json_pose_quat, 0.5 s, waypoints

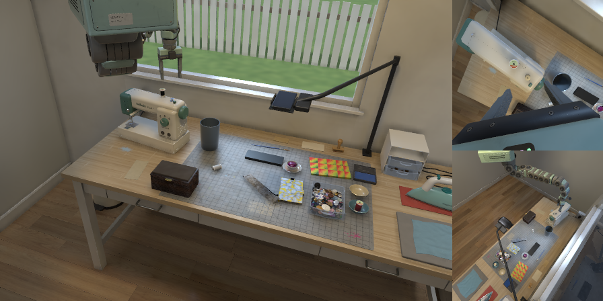R 672 -366 408, 0 0 -100, -6 -100 0, 80. Base. Camera -923 204 1060, 73 -42 -55, -47 -88 4
{"arm": {"position": [0.672, -0.366, 0.408], "rotation": [0.001, -1.000, 0.031, 0.000], "gripper": 0.080}, "base": [0.000, 0.000, 0.000]}

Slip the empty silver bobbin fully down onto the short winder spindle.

{"done": true}
